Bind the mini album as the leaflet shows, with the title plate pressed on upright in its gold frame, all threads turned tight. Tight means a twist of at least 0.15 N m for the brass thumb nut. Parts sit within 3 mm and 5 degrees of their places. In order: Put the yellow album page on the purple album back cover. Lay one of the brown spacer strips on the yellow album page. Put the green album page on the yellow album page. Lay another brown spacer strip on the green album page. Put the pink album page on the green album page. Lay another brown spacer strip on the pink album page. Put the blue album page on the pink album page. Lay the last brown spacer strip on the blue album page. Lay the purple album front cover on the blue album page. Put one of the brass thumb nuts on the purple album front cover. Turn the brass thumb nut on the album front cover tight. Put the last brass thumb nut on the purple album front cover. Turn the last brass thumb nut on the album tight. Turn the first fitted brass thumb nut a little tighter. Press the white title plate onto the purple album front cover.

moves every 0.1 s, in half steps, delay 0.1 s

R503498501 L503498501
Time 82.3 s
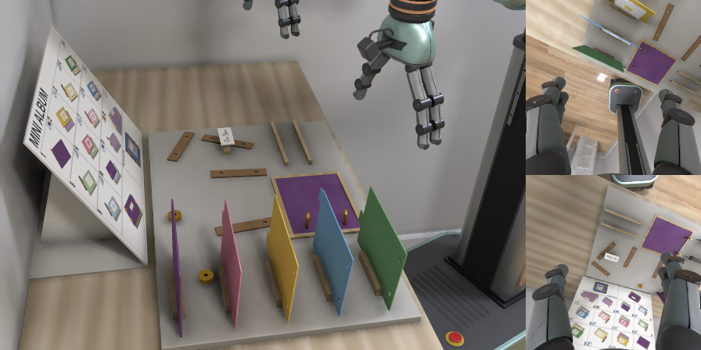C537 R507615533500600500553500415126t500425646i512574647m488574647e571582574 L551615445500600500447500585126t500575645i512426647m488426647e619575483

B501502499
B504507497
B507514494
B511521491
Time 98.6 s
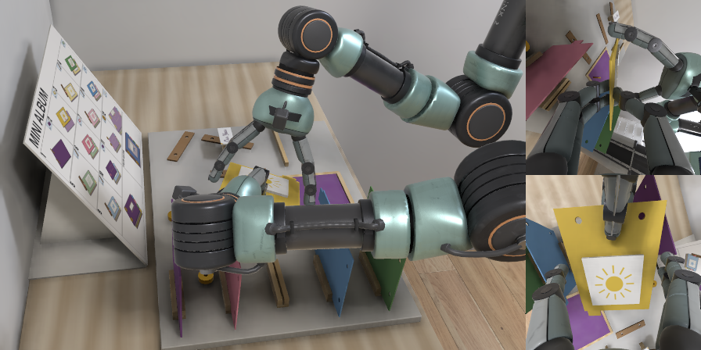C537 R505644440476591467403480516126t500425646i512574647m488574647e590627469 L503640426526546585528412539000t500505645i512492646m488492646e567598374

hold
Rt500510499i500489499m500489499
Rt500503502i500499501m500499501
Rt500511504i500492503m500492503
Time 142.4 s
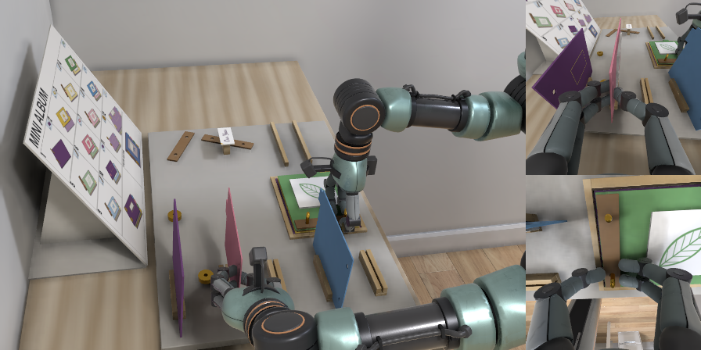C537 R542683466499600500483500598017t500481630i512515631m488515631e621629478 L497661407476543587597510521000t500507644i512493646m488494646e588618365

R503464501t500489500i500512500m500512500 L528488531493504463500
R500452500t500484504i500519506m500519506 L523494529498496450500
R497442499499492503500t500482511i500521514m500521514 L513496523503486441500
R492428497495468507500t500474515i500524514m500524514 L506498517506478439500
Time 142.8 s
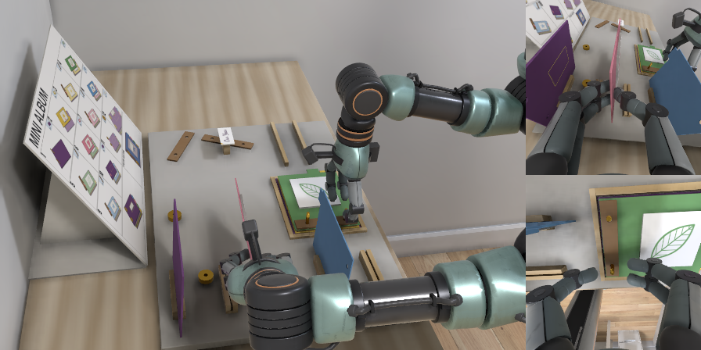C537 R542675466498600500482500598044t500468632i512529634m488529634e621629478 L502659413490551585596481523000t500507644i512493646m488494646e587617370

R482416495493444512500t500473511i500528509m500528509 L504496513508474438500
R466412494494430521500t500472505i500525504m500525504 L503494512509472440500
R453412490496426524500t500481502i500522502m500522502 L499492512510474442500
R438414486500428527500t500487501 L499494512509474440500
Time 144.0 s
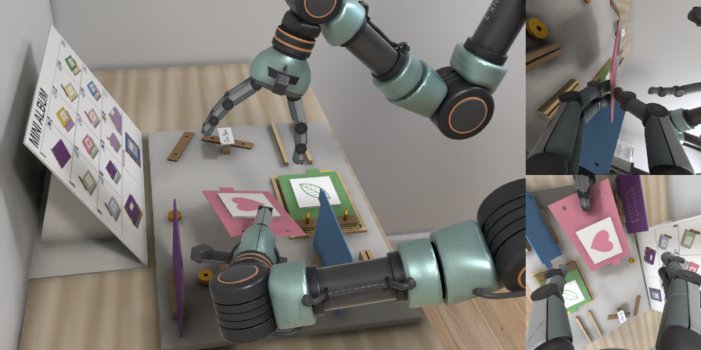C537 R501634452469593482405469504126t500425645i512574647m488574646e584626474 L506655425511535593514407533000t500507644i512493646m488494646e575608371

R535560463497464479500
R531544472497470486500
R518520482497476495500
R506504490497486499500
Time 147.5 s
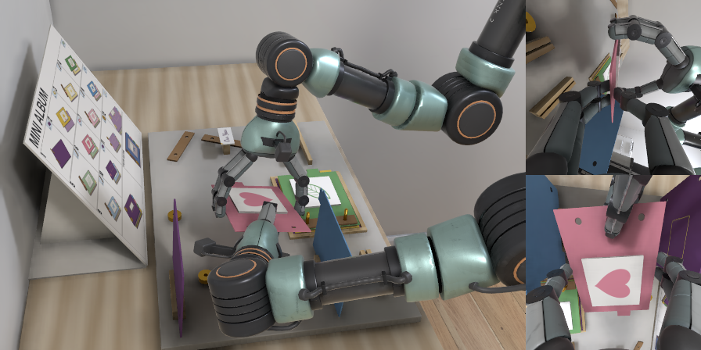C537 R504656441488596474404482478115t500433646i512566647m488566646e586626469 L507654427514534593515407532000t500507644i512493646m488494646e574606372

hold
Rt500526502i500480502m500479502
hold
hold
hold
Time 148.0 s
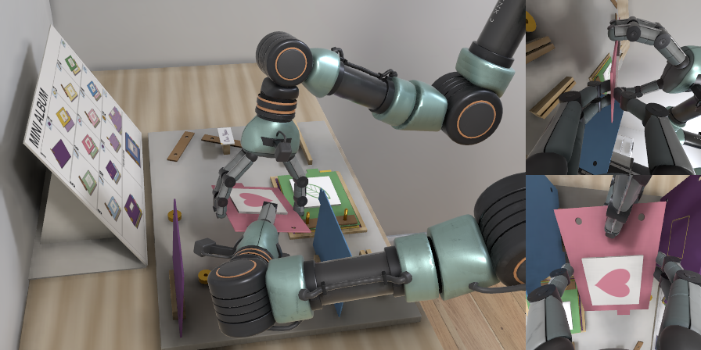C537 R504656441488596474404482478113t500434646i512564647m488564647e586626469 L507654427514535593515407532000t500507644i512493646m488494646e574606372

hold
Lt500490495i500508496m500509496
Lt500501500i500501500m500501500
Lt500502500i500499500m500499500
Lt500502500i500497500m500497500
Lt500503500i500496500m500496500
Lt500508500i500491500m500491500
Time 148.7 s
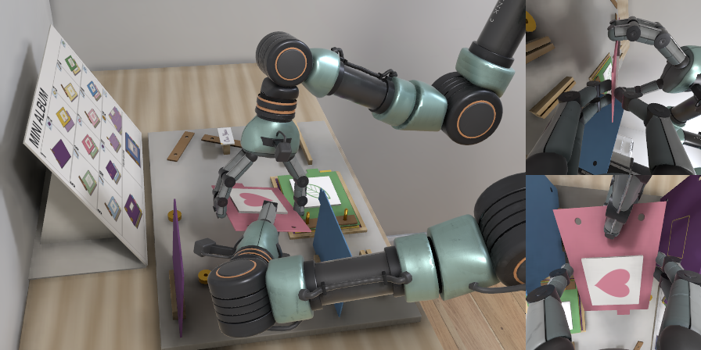C537 R504656441488596474404482478113t500434646i512564647m488564647e586626469 L507654427514534593515407532001t500509645i512492646m488492646e574606372

Lt500511500i500490500m500490500
Lm500491500
hold
Lt500502501
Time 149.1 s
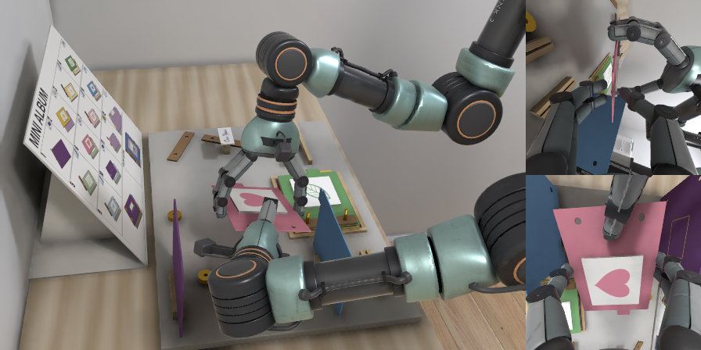C537 R504656441488596474404482478113t500434646i512564647m488564647e586626469 L507654427514534593515407532019t500519645i512483646m488483646e574606372

R503502512 L501492488i500499501
R506510530 L498484468
R504514558504504503500 L497480453
R498512588509514509500 L498480450
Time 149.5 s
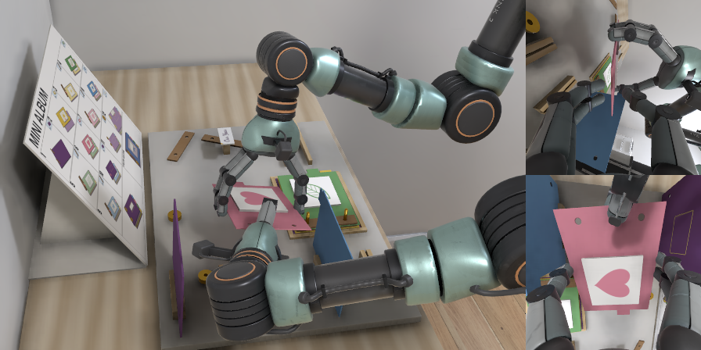C537 R505658444488596474404482478113t500434646i512564647m488564647e587626473 L506653423514535593515407533024t500521646i512480647m488480646e574607370

R501510608514520511500 L499482461
R508508618520524510500 L500490482
R526506609521520503500
R550506594523514493500
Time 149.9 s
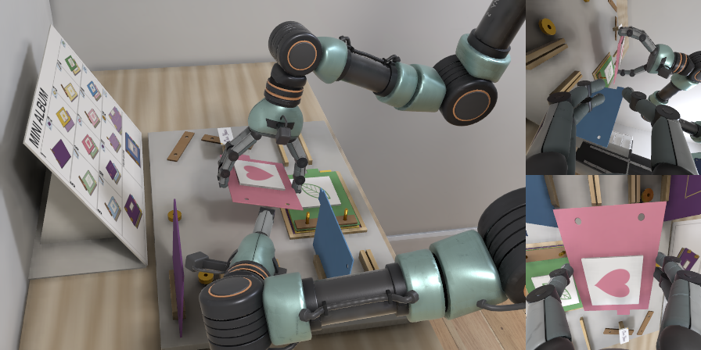C537 R505660467479597486403478489113t500434646i512564647m488564647e592628491 L505650415514535593515407533024t500521646i512480647m488480646e574607366

R574508566521504483500
R594514532515494475500
R594524506507490472500
R578536487498488479500
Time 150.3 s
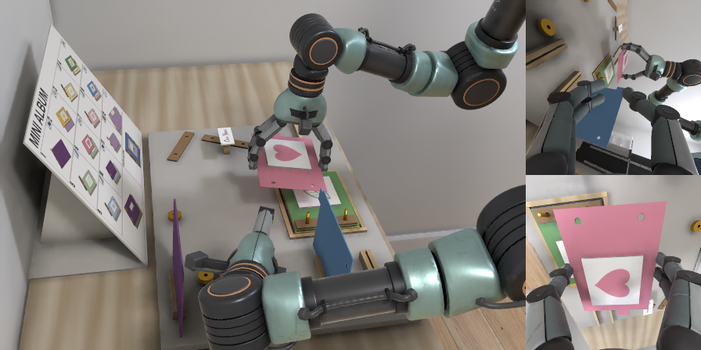C537 R517662482487599500401487491113t500434646i512564647m488564647e600627502 L505650416514535593515407532024t500521646i512480647m488480646e573606366

R549542483496490487500
R523542489
R507530497
R502512499
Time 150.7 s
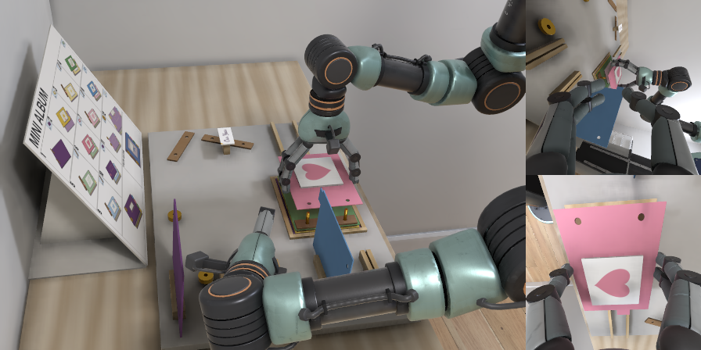C537 R532672480501600499401501483113t500434646i512564647m488564647e607628499 L505650416514534593515407532024t500521646i512480647m488480646e573606366

L504496498
hold
hold
hold
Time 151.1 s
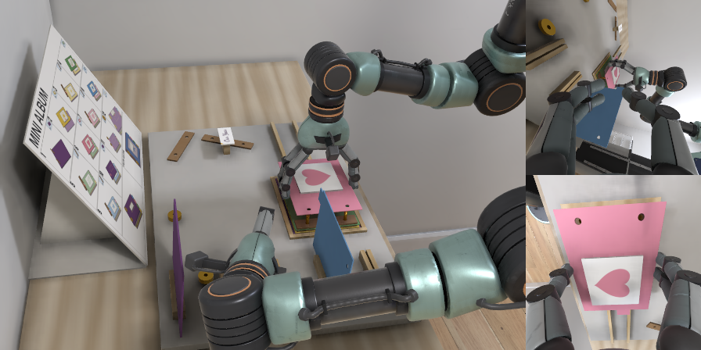C537 R532674480501600499401501484113t500434646i512564647m488564647e608628499 L505650416514535593515407532023t500521646i512480647m488480646e573606366

hold
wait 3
R502502499502500499500
R500504500
R500504500
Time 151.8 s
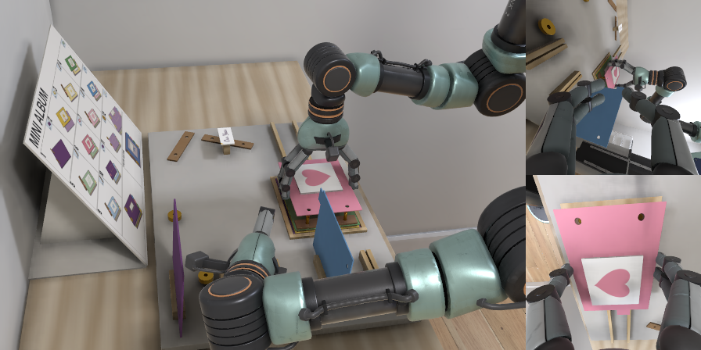C537 R532674480502600500401502484113t500434646i512564647m488564647e608628498 L506650415514535593515407532023t500521646i512480647m488480646e573606366

R502506499501500502500
R502512499
R502520499
R502524499
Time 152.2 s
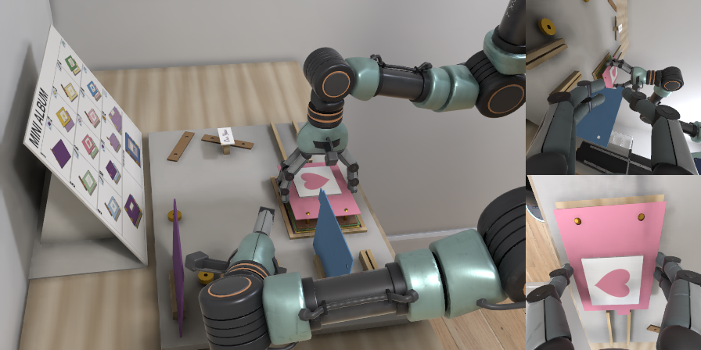C537 R532677480501600500401501484113t500434646i512564647m488564647e608628497 L505650415514535593515407532023t500521646i512480647m488480646e573606366

R502522499
R504512498
hold
hold
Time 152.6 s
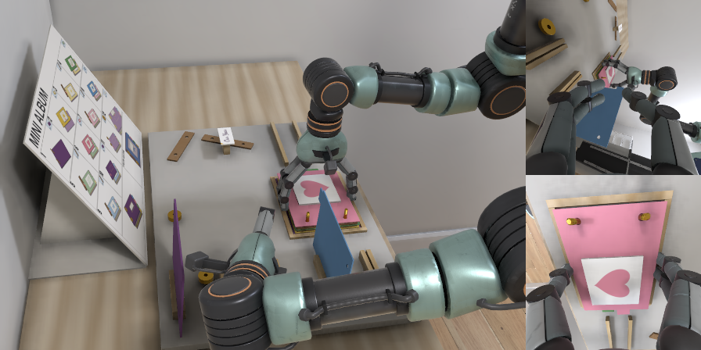C537 R532681479501600500401501484113t500434646i512564647m488564647e609629497 L505650415514534593515407532023t500521646i512480647m488480646e573606366

hold
Rt500514502i500490502m500489502
Rt500501500i500499500m500499500
Rt500499500i500501500m500501500
Rt500498500i500503500m500503500
Rt500497500i500504500m500504500
Rt500494500i500507500m500507500
Ri500506500m500506500
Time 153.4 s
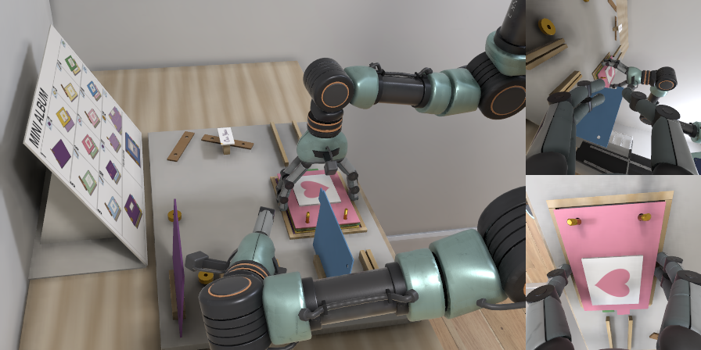C537 R532681479501600500401501484121t500430646i512568647m488568647e609629496 L505650415514534593515407532023t500521646i512480647m488480646e573606366

Ri500504500m500504500
Ri500502500
hold
R501490502
R501472502
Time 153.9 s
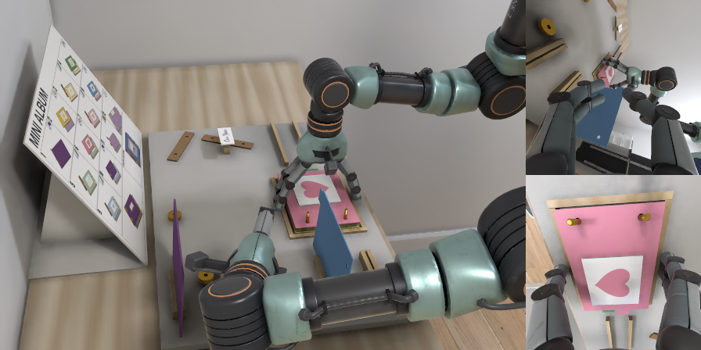C537 R532681479501600500401501484126t500425645i512574647m488574646e609629496 L505650415514534593515407532023t500521646i512480647m488480646e573606366

R502458499
R504454498
R502462499
R502480499
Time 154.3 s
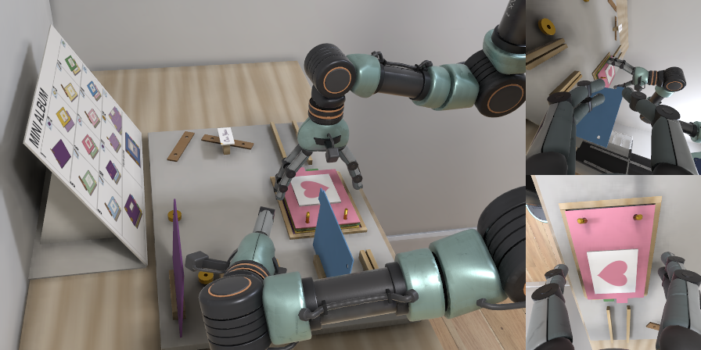C537 R532673480501600500401501484126t500425645i512574647m488574646e608628498 L505650415514534593515407532023t500521646i512480647m488480646e573606366

hold
hold
hold
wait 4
R485488514500504500500t500503500i500497500m500497500 L512492497503500512500
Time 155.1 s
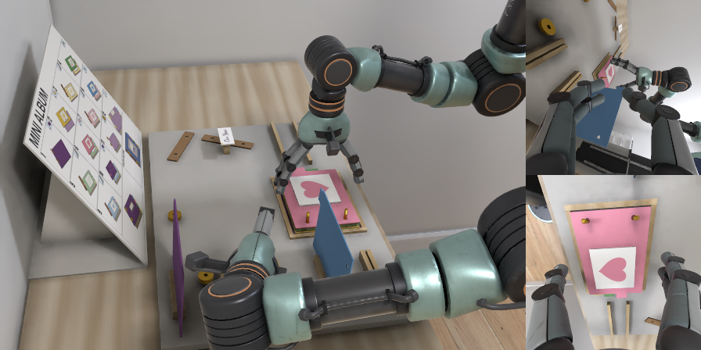C537 R532671479501600500401501484126t500425645i512574647m488574646e607628498 L505650415514534593515407532023t500521646i512480647m488480646e573606366

R465478528500506500500t500511500i500489500m500489500 L524484490508502525500
R445470542500508500500t500512500i500488500m500488500 L538476486510502539500
R434464552500512500500t500511500i500489500m500489500 L546468484511502550500
R424458559501514502500t500508500i500490500m500489500 L552464484513502558500
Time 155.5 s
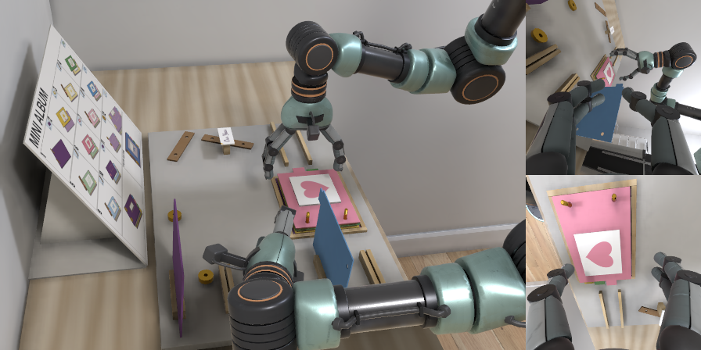C537 R525667485501600500401501487113t500434646i512565647m488564647e599626505 L509647414509532594531409528023t500521646i512480647m488480646e582614366

R418454564501514502500t500506500i500489500m500488500 L555462480514502565500
R412450567500516500500t500505500i500489500m500488500 L556464477513502567500
R411450568500516500500t500506500i500489500m500488499 L555464480509502569500
R411452568501516502500t500507499i500489496m500488493 L553464481507498570500
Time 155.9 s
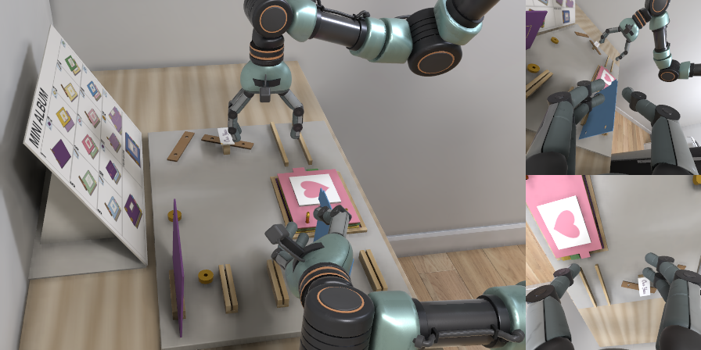C537 R504657501502600500400502500090t500443646i512551647m488549647e582618515 L522638409495524597574436520023t500521646i512480647m488480646e601624366

R412452567501516502500t500508500i500489492m500488489 L555462480507498570500
R414450566501516502500t500508500i500488486m500488486 L557462479504496567500
R412450567502516504500t500509496i500489487m500489490 L558462478500494569500
R417454562502514504500t500509493i500489491m500490494 L549468481500494555500
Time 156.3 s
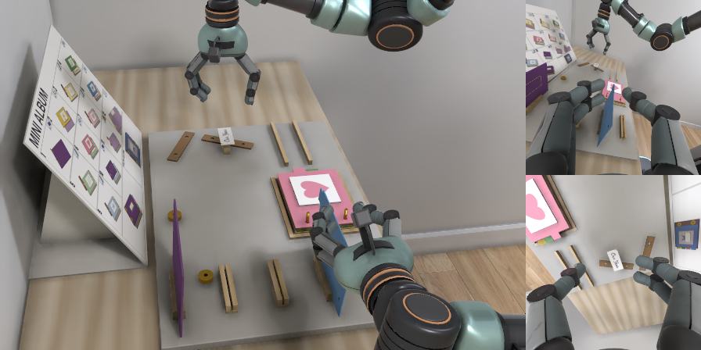C537 R484646516501600500401501513065t500452646i512535637m488533634e564607517 L533630405482515597596481521023t500521646i512480647m488480646e619629363

R427458555501512502500t500509489i500491496m500497498 L531478487500496536500
R431464551501512502500t500512487i500497499m500495499 L521486492500498522500
R442470541503510501500t500511490i500496500 L512492497500500513500
R460476528503506501500t500509494
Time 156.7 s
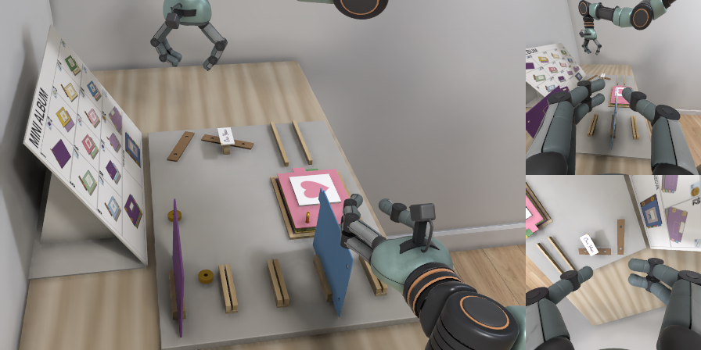C537 R468638529501600499403501522043t500466633i512527631m488526631e547590513 L539626402476511596597506524023t500521646i512480647m488480646e631630359

R480486514t500506498
R497494504t500494504i500499499 L504498498
Rt500501500i500497499m500497499
Rt500503500i500499500m500499500
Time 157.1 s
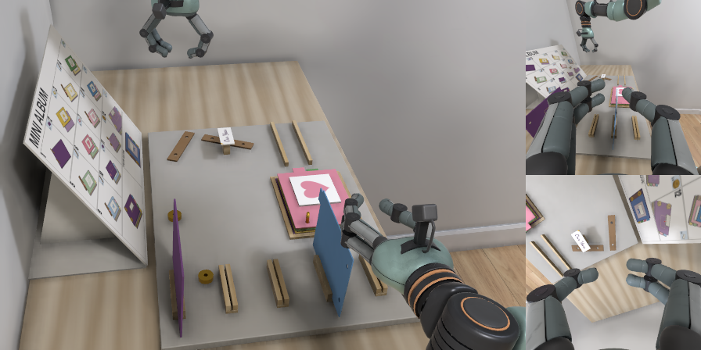C537 R464636532501600500403501524037t500470631i512524630m488524631e541581511 L539626402476510596597507524023t500521646i512480647m488480646e632630359

Ri500500501m500501500
Rt500503499i500501500m500501500
Ri500501500 L501500497
R505496497 L501500497
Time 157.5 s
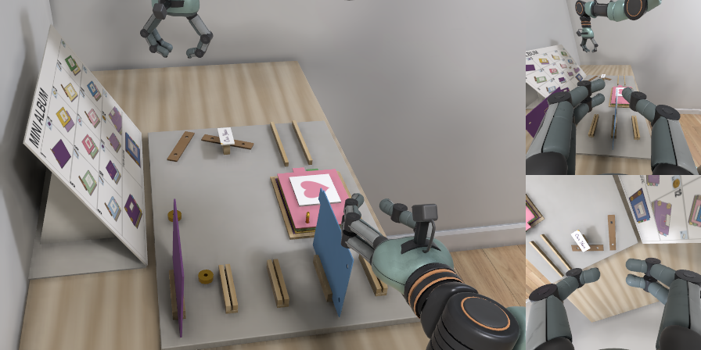C537 R464636532500600500403500524032t500475630i512523631m488524630e541581511 L539626402476510596597507524023t500521646i512480647m488480646e632630359

R505496497 L501498497
hold
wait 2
R504500498 L502502499
R504510498e499512498 L502512499e498512501
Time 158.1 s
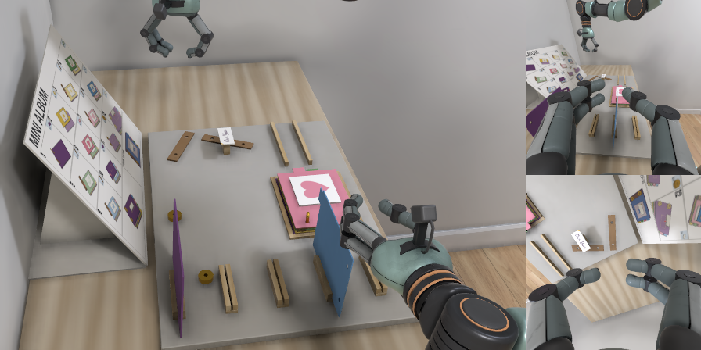C537 R464636532500600500403500524032t500475629i512524631m488524630e541582511 L539626402476510596597507524023t500521646i512480647m488480646e631630358

R504522498e499526498 L504524498e500528500
R504534498e497536499 L504534498e499538498
R502542499e498538496 L502544499e498540501
R502548499e498540496 L502550499e498540501
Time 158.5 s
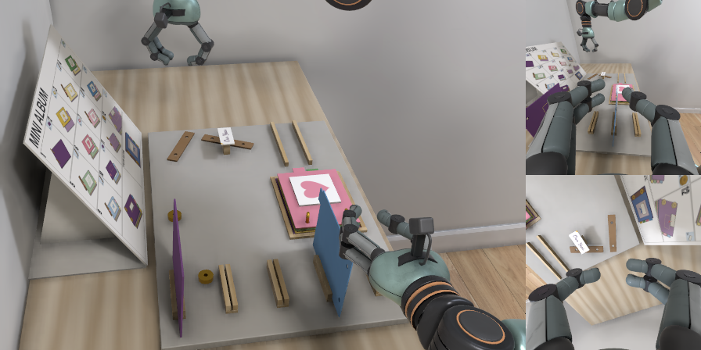C537 R464641532500600500403500524032t500475629i512524631m488524630e541587511 L539631402476510596597507524023t500521646i512480647m488480646e631635358

R504546498e498542496 L502548499e498542501
R504540498e499540498 L502540499e498542501
R504536498e499538498 L502538499e498540501
R504538498e499538498 L504540498e500540500
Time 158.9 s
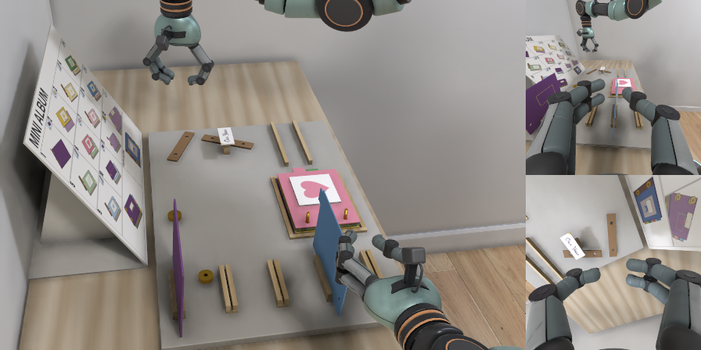C537 R464652532500600500403500524032t500475629i512524631m488524630e541596511 L539642402476510596597507524023t500521646i512480647m488480646e631644359

R502536499e497538499 L504536498e499540498
R502538499e496538497 L502538499e497542499
R503538496e499540498 L502540499e497542499
R503536496e499540498 L502538499e497540499
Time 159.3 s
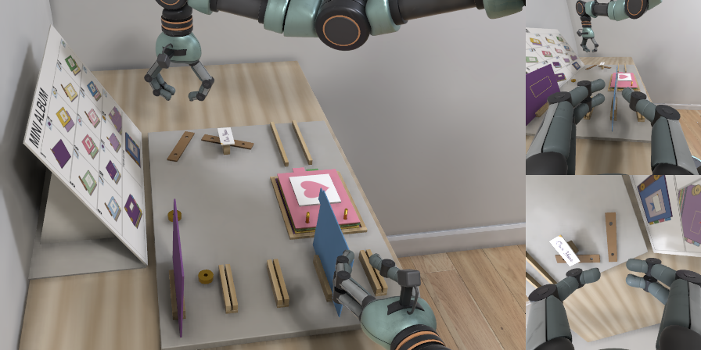C537 R464661532500600500403500524032t500475629i512524631m488524630e541605511 L539651402476510596597507524023t500521646i512480647m488480646e631653359

R504536498e499538498 L502538499e497540499
R504536500e497538499 L502538499e497540499
R502536499e497538499 L502538499e499540498
R502538499e497540499 L502538499e499542498
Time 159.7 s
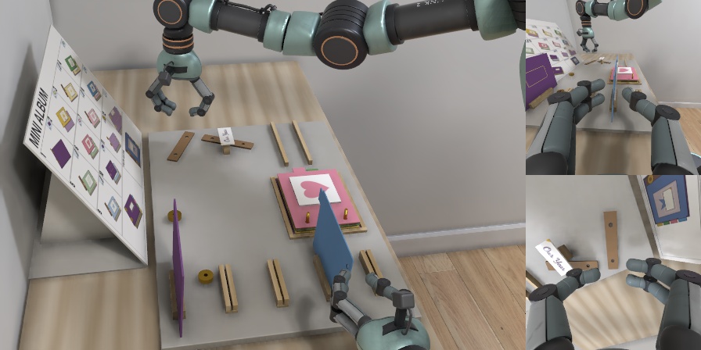C537 R464670532500600500403500524032t500475629i512524631m488524630e541614511 L539660402476510596597507524023t500521646i512480647m488480646e631662359

R504532498e497540499 L502534499e499542498
R504522498e498534501 L504524498e499536498
L504510498e499520498
hold
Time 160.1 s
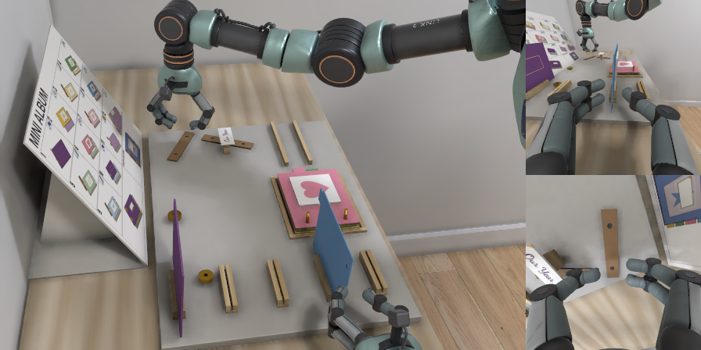C537 R464678532500600500403500524032t500475629i512524631m488524630e541623511 L539667402476510596597507524023t500521646i512480647m488480646e631671358

hold
R504500498
hold
hold
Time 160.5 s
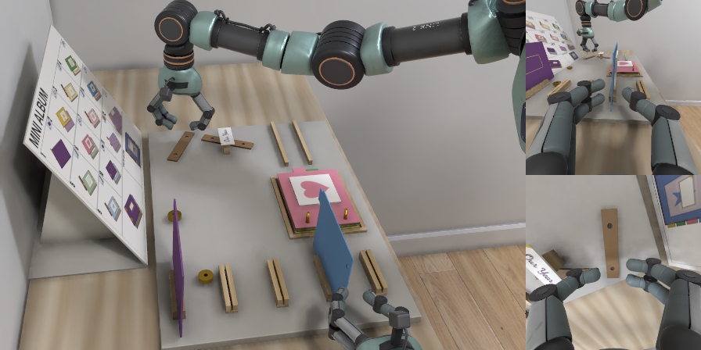C537 R464677532500600500403500524032t500475629i512524631m488524630e541623511 L539667402476510596597507524023t500521646i512480647m488480646e631672358

hold
L502500499
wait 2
R504500498 L501498502
R504512498 L496500515501500502500
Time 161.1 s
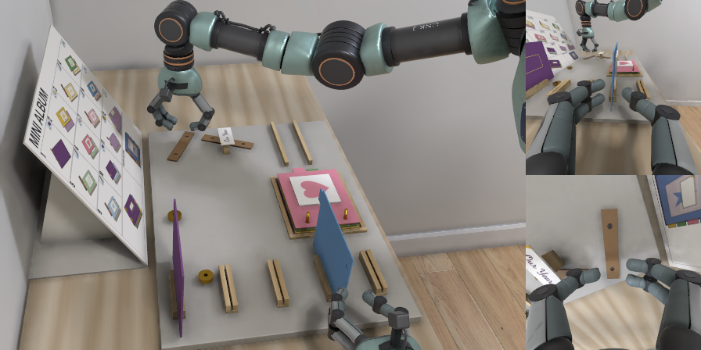C537 R464678532500600500403500524032t500475629i512524631m488524630e541623511 L539668402476510596597507524023t500521646i512480647m488480646e631672358

R503526496 L492502530
R505532496 L491502540
R504530498 L491504542
R504522498 L492502535
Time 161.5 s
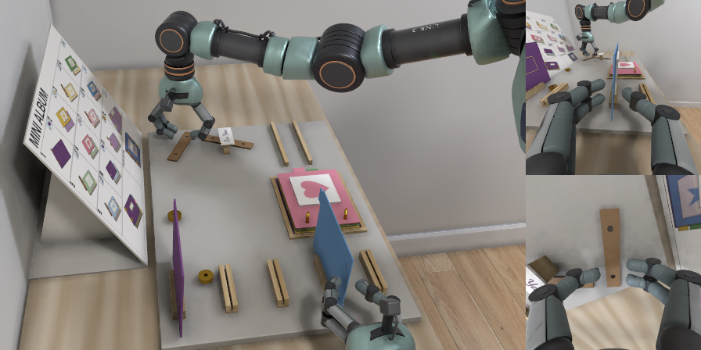C537 R465684531501600500403501524032t500475629i512524631m488524630e541625511 L537668409476510597597508524023t500521646i512480647m488480646e629672366

R504512498 L495500522
R504506498 L498500510
hold
hold
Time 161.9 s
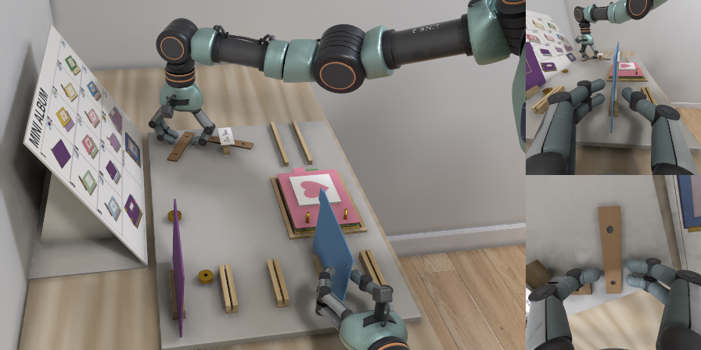C537 R465687531500600500403500524032t500475629i512524630m488524630e541625510 L536669414476510596597508524023t500521646i512480647m488480646e628671373

Rt500503500i500497500m500497500 L502498499t500496500i500504500m500503500
Rt500505500i500495500m500496500 Lt500494500i500506500m500504500
hold
Ri500496500m500496500 Lt500494500i500506500m500504501
Rt500503500i500496500m500496500 Lt500494500i500506500m500504501
